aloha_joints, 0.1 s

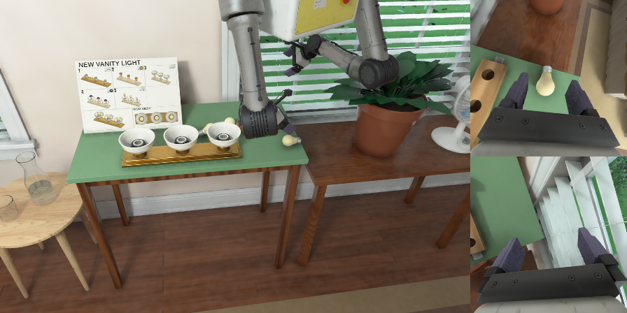R joints -40 -3 13 131 32 -49 99, 268 -258 230, 72 19 -67, 64 -56 53, 94. L joints -30 10 -39 102 39 -65 89, 44 -47 105, -30 -69 -66, -92 39 0, 66. Torso joints 620. Base. Camera -715 850 874, 60 -50 -63, -63 -78 2
[-0.528, 0.167, -0.673, 1.787, 0.683, -1.141, 1.559, 0.70, -0.691, -0.054, 0.223, 2.279, 0.551, -0.862, 1.730, 1.00, 0.620, 0.000, 0.000, 0.000]

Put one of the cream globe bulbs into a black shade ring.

[-0.516, 0.162, -0.673, 1.737, 0.695, -1.111, 1.529, 0.70, -0.691, -0.053, 0.223, 2.279, 0.552, -0.862, 1.729, 1.00, 0.620, 0.000, 0.000, 0.000]
